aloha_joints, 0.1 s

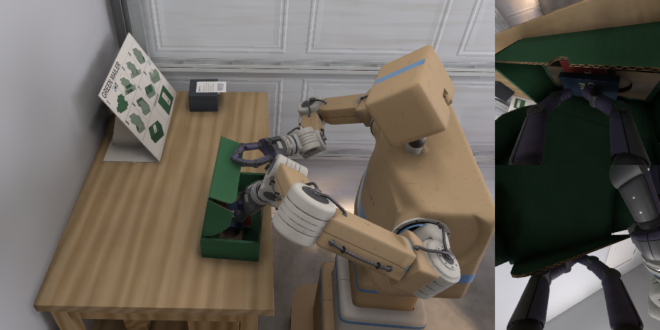R joints 57 39 -81 137 40 -44 -58, 459 -60 1036, 81 57 14, -58 82 -1, 0, tips 0 -5 145, 0 4 145. L joints 124 5 -114 106 -43 -7 98, 449 -23 887, 42 -40 -81, 17 92 -36, 13, tips 0 15 146, 0 -15 147. Torso joints 366. Base. Camera 352 833 1825, 6 -74 -67, -100 -9 1
[2.167, 0.095, -1.986, 1.850, -0.752, -0.126, 1.704, 0.10, 0.000, 0.015, 0.146, 0.000, -0.015, 0.147, 0.996, 0.677, -1.408, 2.393, 0.700, -0.776, -1.011, 0.00, 0.000, -0.005, 0.145, 0.000, 0.004, 0.145, 0.366, 0.000, 0.000, 0.000]

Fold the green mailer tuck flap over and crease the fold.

[2.158, 0.096, -1.991, 1.847, -0.747, -0.129, 1.700, 0.17, 0.000, 0.023, 0.149, 0.000, -0.015, 0.147, 1.007, 0.687, -1.411, 2.389, 0.684, -0.772, -0.986, 0.00, 0.000, 0.014, 0.133, 0.000, -0.025, 0.126, 0.365, 0.000, 0.000, 0.000]
